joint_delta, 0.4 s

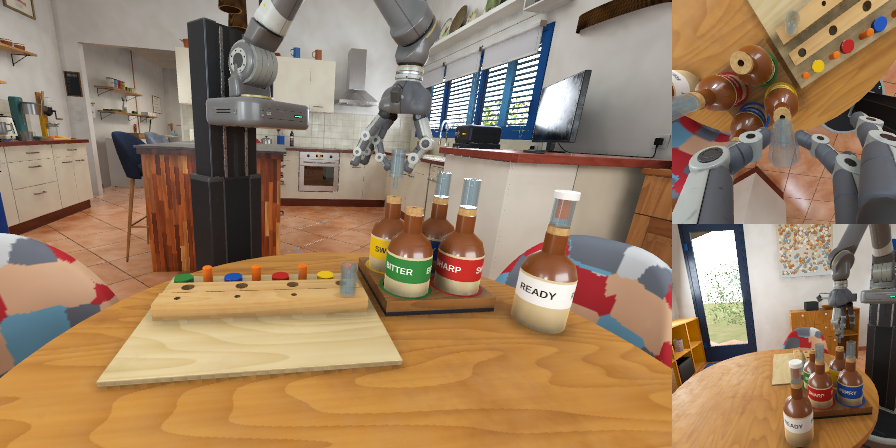R joints -6 34 -8 105 -7 50 152, 585 -5 297, -3 -1 -100, -98 -18 3, 28, tips 0 -28 175, 30 95 176, 0 24 178, -30 95 176. Torso joints 888. Camera 936 -707 348, -58 77 -26, 79 61 5

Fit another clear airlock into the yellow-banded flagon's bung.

R504523504504519465502485t500511496i500501499m500483494r500500500
